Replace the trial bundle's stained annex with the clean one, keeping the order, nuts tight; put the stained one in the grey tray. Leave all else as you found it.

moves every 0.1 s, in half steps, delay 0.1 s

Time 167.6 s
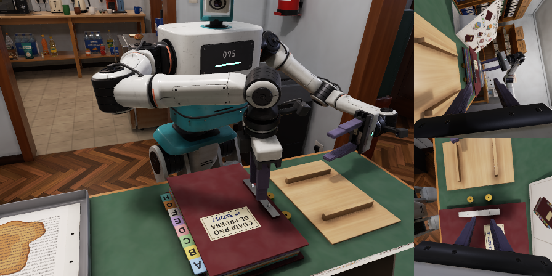C529 R534613388508599514516513402043e453557397 L587605427416508447493400496064e619605533

R581528509478470510500 L547498531
R561548510485482505500 L531500519499502503500
R536550508492492501500 L514500507
R517538503 L503500501
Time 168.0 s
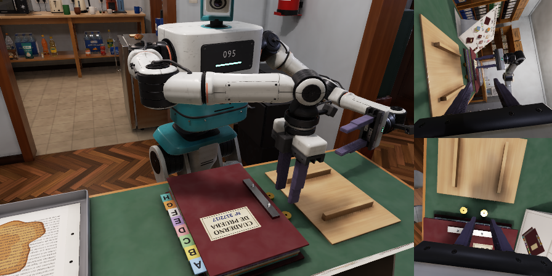C529 R550621390499600500535500406043e476556400 L596605433415505447495400498064e621603536

R507520501
hold
hold
hold
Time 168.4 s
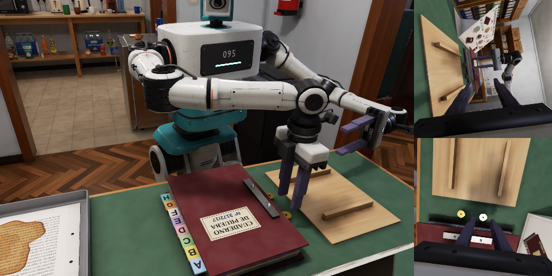C529 R551624390500600499535500406043e477558401 L596605433415505447495400498064e621603536

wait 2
R499500498
hold
L501500497
R500502500
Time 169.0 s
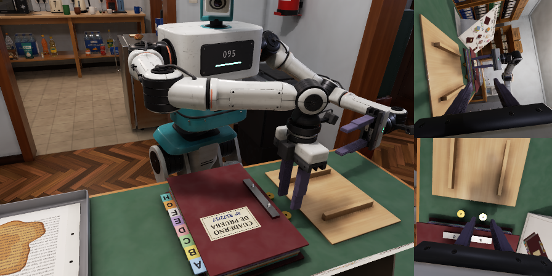C529 R551624390500600500535500406043e477558400 L596605433415505447495400498064e621603536

L500500500
R500500500
R500506500
R500518500
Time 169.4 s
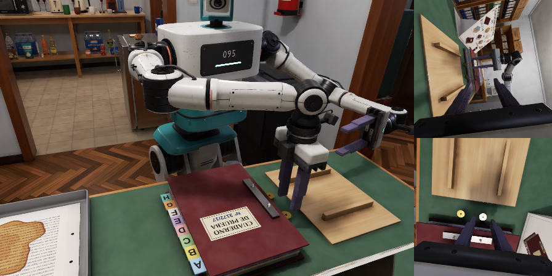C529 R551624390500600500535500406043e477558400 L596605432415505447495400498064e621603535

R500536500
R500552500
R500554500
R501542502
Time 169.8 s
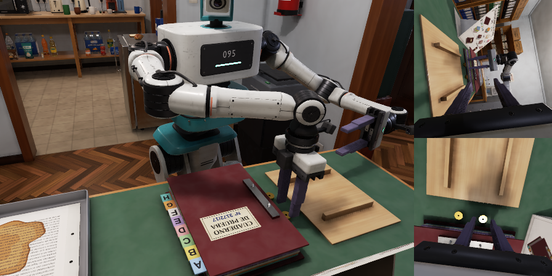C529 R551631390499600500535500406043e477561400 L596605433415505447495400498064e621603536

R500524500
R500510500
hold
R500500500
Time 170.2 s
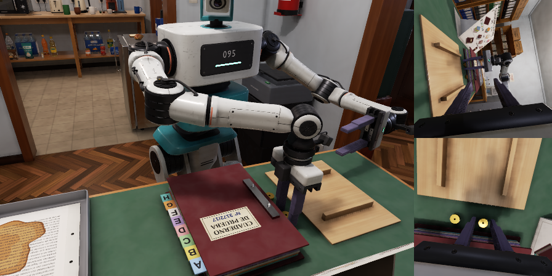C529 R551638390500600500535500406043e477564401 L596605433415505447495400498064e621603536

R500500500500500500474
hold
hold
hold
hold
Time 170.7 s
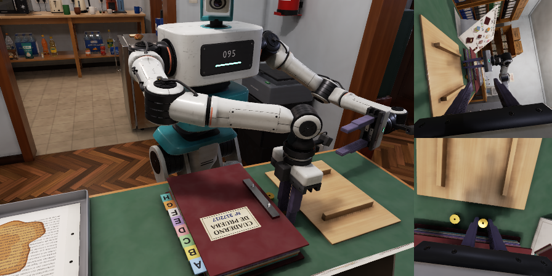C529 R551638390500600500535500406026e477565401 L596605433415505447495400498064e621603536

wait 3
R500486500
R500472500500498500500
R500466500500484500500
R500468500500468500500
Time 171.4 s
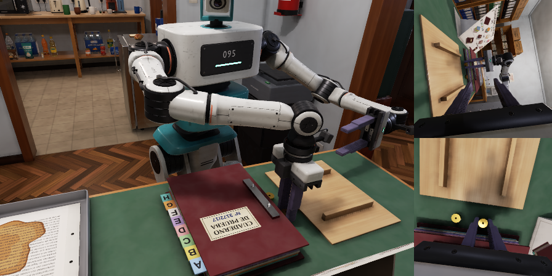C529 R551634390500600500537500407026e477562400 L596605433415505447495400498064e621603536

R499470498500450500500
R500470500502434499500
R500468500502420499500
R499466498500410500500
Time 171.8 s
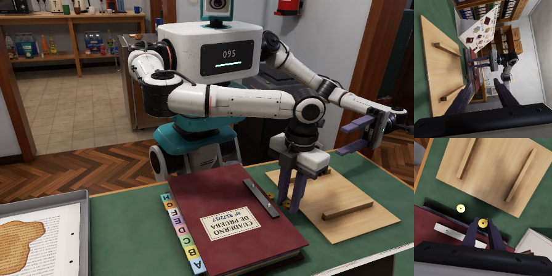C529 R551627390500600500573500431026e476559400 L596605433415505447495400498064e621603536

R499464498498406501500
R498466501498406501500
R493474499501406502500
R486482493501406502500
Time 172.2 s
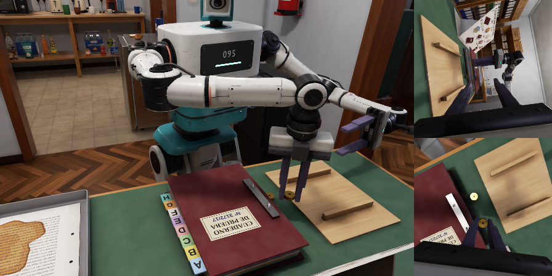C529 R551620390500600500599500487026e476557400 L596605433415505447495400498064e621603536

R477490488500408500500
R473496488500414500500
R475500489500426500500
R481502491500440500500
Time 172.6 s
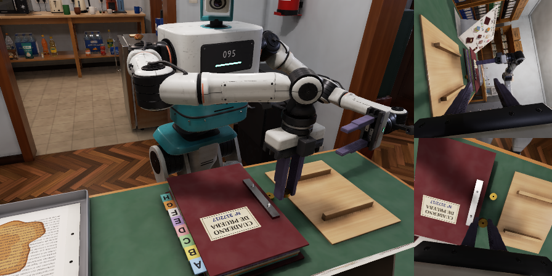C529 R546618388500600500581500559026e471556399 L596605433415505447495400498064e621603536

R487500495500458500500
R492500497500474500500
hold
R499500498500498500500
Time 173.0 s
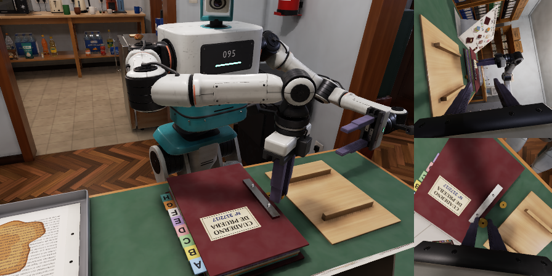C529 R543618387500600500561500579026e469556398 L596605433415505447495400498064e621603536

hold
hold
R487500495500500500500
R474502492
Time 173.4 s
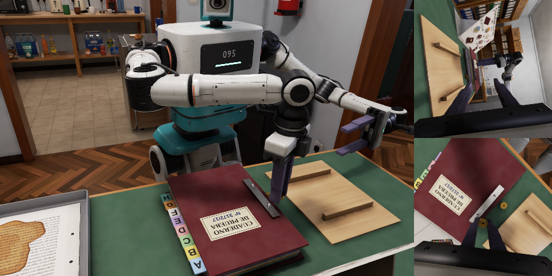C529 R543618387500600500561500580026e469556398 L596605433415505447495400498064e621603536

R474508492e476500495
R483514492e486498498
R492518497
R497518499500506500500
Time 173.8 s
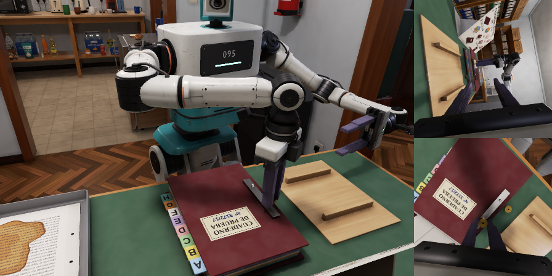C529 R538621385500600500560500580026e464557398 L596605433415505447495400498064e621603536

R500512500500536500500
R500504500500570500500
R500502500500584500500
R500502500500586500500
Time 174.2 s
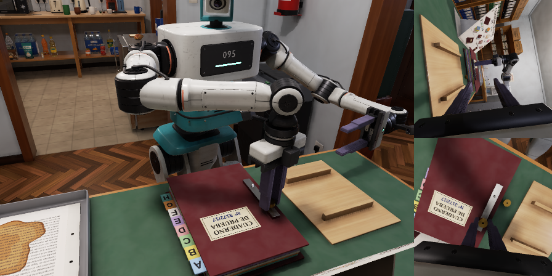C529 R538622385500600500589500546026e464557397 L596605433415505447495400498064e621603536

R500502500500588500500
R500502500500588500500
R500502500500588500500
R500502500500588500500
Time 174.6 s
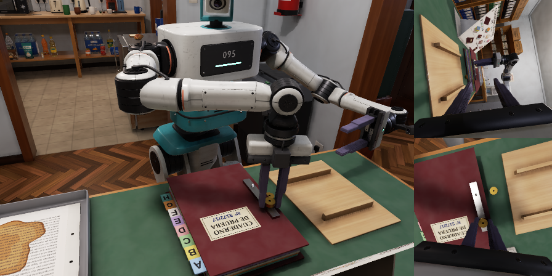C529 R538622385500600500598500481026e464557398 L596605433415505447495400498064e621603536

R500502500500588500500
R500502500502580499500
R500502500502550499500
hold
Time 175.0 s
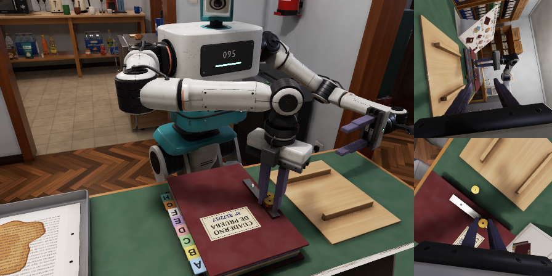C529 R538622385500600500574500432026e464557397 L596605433415505447495400498064e621603536

hold
R500502500500500500500
hold
hold
R500502500500500500513
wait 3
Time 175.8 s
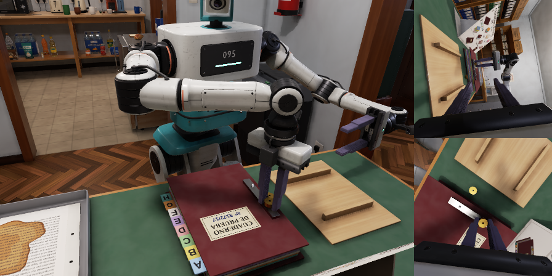C529 R538622385500600500573500431026e464557397 L596605433415505447495400498064e621603536

hold
hold
hold
R505500496
R510502493
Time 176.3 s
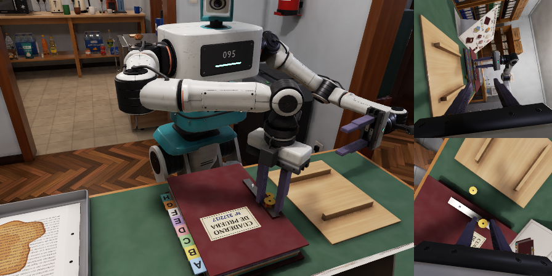C529 R538622385500600500573500431039e464558397 L596605433415505447495400498064e621603536

R516504502
R521502512
R527500512
R533500505
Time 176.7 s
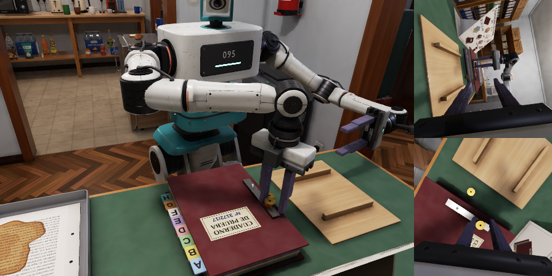C529 R541623385500600500573500431039e467558398 L596605433415505447495400498064e621603536

R533498491
R527498477
R515500469
R505500467
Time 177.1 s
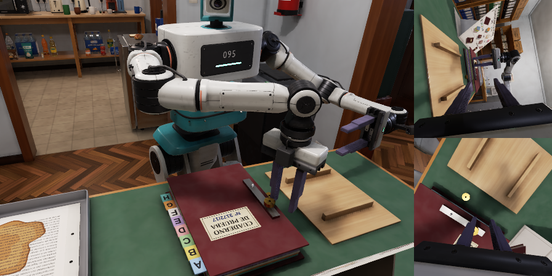C529 R547623384500600501573500431039e474558400 L597605433415505447495400498064e621603536

R491500467
R479500468
R472500471
R470500478
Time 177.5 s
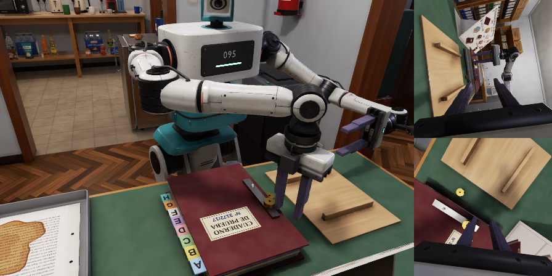C529 R546623378501600500573499431038e473558399 L597605432415505447495400498064e621603536

R467500486
R465500496
R464500508502498504500
R471500522
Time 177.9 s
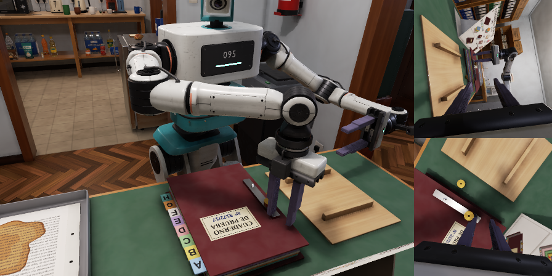C529 R540623375501600499572499431038e467558398 L596605432415505447495400498064e621603535

R482500528
R493500532
R507500534
R518500531
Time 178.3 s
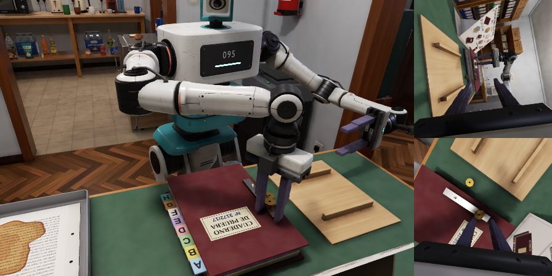C529 R536623380500600499573500432039e464558398 L596605432415505447495400498064e621603535

R525498526
R525500522
R527500516e520490504
R530498508e522492505
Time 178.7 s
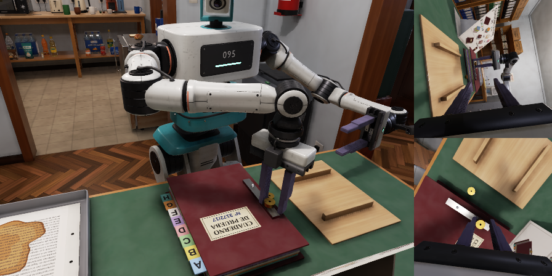C529 R540623385499600500573501432039e467558398 L596605433415505447495400498064e621603536

R533498496
R531498482
R520498471
R508498470
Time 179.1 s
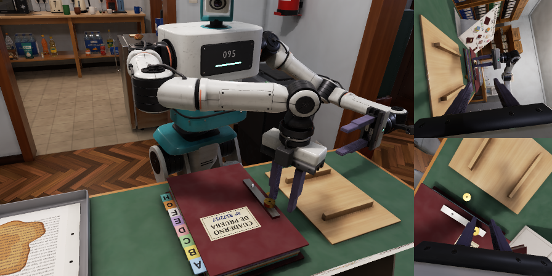C529 R547623385500600501573501432039e474557400 L597605433415505447495400498064e621603536

R496498467
R484500465
R473500469
R471500476
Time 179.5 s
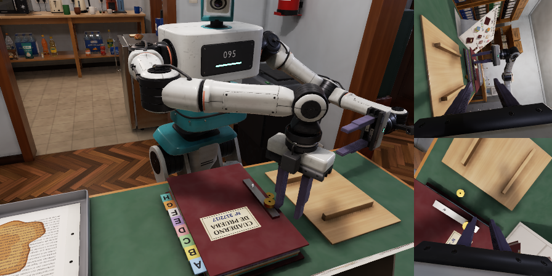C529 R547623378501600500573500432038e474557399 L597605432415505447495400498064e621603536

R470500483
R467500491
R466500502
R468500517
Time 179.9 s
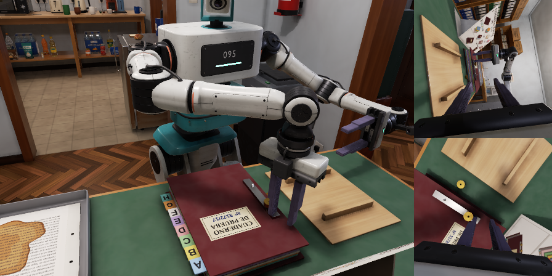C529 R541623374501600499573499431038e468557398 L597605432415505447495400498064e621603535

R477500526
R485500531
R500498533
R513498534
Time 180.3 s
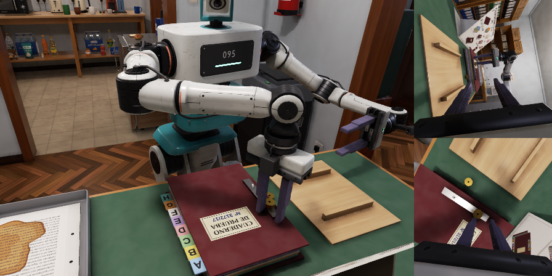C529 R536623379500600499573500432039e464557398 L596605432415505447495400498064e621603535

R523498531
R527498525
R526500519
R528500514
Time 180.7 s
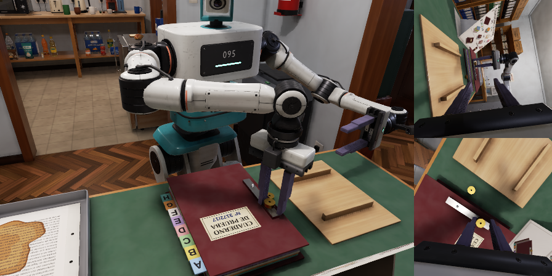C529 R540623385499600500573501432039e467557398 L596605433415505447495400498064e621603536

R531500501
R529498491
R504498500
R478500514
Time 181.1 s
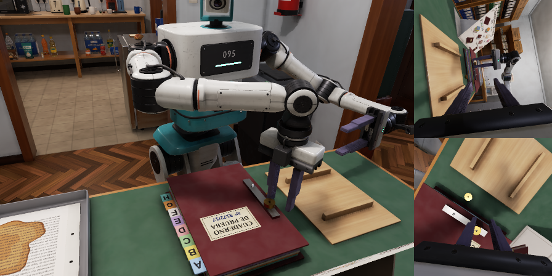C529 R545623386500600501573501432039e472557399 L597605433415505447495400498064e621603536

R461500502
R460500481500494500500
R476500480500466500500
R493500494500434500500
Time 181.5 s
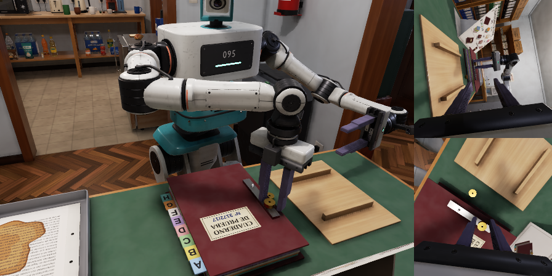C529 R538623385500600500576500436039e464558397 L596605432415505447495400498064e621603536

R500500500500420500500
R500500500500418500500
R500500500500418500500
R500500500501418502500
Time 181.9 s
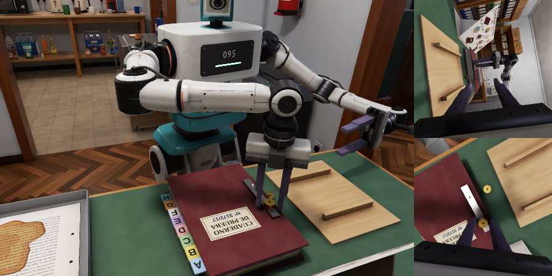C529 R538623385501600500600499490039e463558397 L596605432415505447495400498064e621603536

R500500500499418503500
R500500500500424500500
R500500500500454500500
R500500500500484500500
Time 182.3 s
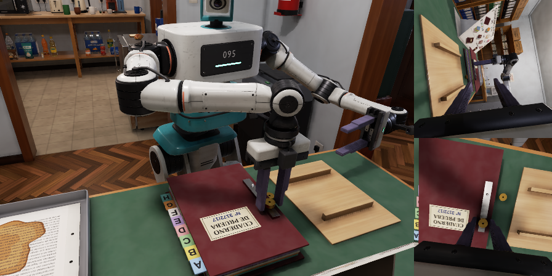C529 R538623385500600500589500546039e464558397 L596605433415505447495400498064e621603536

hold
R500500500500502500478
hold
hold
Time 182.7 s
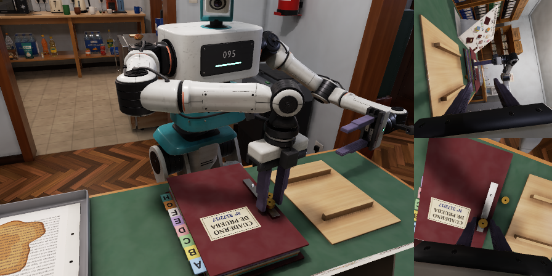C529 R538623385500600500588500548037e464558397 L596605433415505447495400498064e621603536

hold
hold
hold
R500500500500542500500
R500500500500586500500e500494500
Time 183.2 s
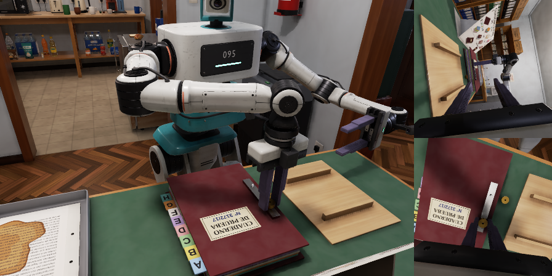C529 R538623385500600500588500548025e464558397 L596605433415505447495400498064e621603536

R500500500500600500500
R500500500500600500500
R498500501500602500500
R498500501500602500500
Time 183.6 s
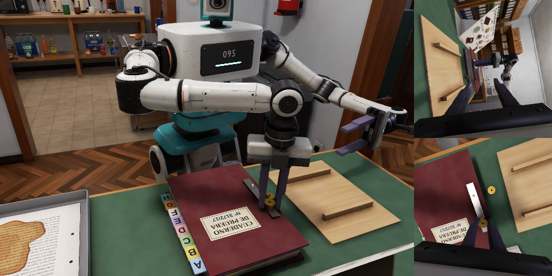C529 R538623385500600500596500471025e464558397 L596605433415505447495400498064e621603536

R498500501500600500500
R498500501500602500500
R498500501500602500500
R498500501500602500500e500494500
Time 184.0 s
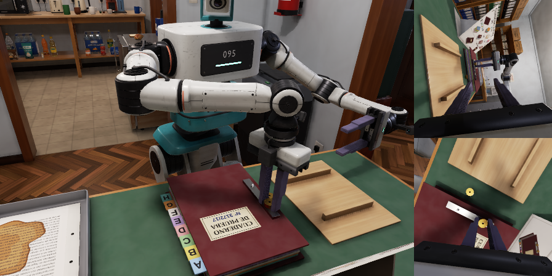C529 R538623385500600500556500417025e464558397 L596605432415505447495400498064e621603536

R498500501500602500500
R498500501500602500500
R498500501500602500500
R498500501500602500500
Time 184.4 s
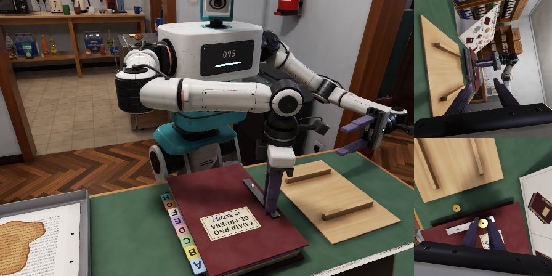C529 R538623385500600500473500404025e464557397 L596605432415505447495400498064e621603536

R498500501500602500500
R498500501502602499500e500492500
R498500501502602499500
R498500501501602502500
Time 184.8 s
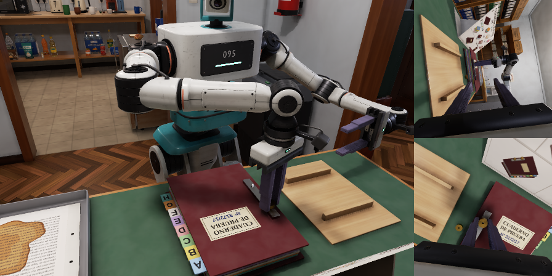C529 R538623385501600500414500449025e463556398 L596605433415505447495400498064e621603536

R498500501501602502500
R498500501500604500500
R498500501500604500500
R498500501500602500500
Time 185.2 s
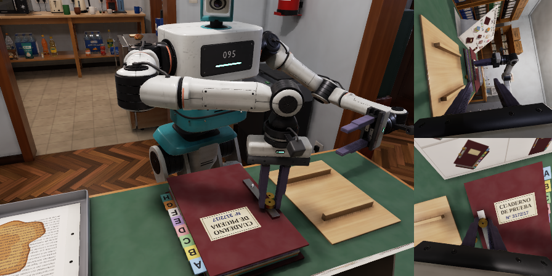C529 R538623385500600500401500514025e464556398 L597605432415505447495400498064e621603536

R498500501502602499500
R498500501502604499500
R498500501501604502500
R498500501501596502500
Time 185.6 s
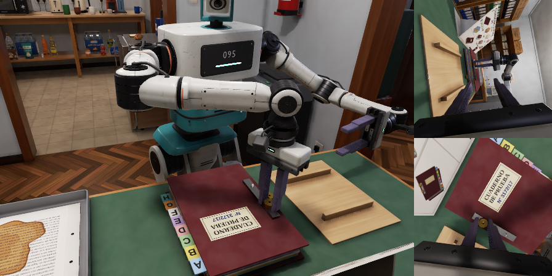C529 R538623385501600500447501585025e464556398 L596605432415505447495400498064e621603536

R498500501500560500500
R498500501500522500500
hold
hold
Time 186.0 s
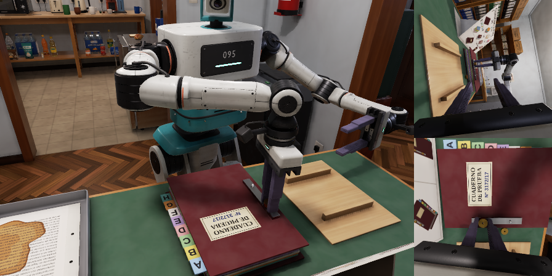C529 R538623385500600499480501598025e464555398 L596605432415505447495400498064e621603536

R498500501501502502517
hold
R498500501500502500500
hold
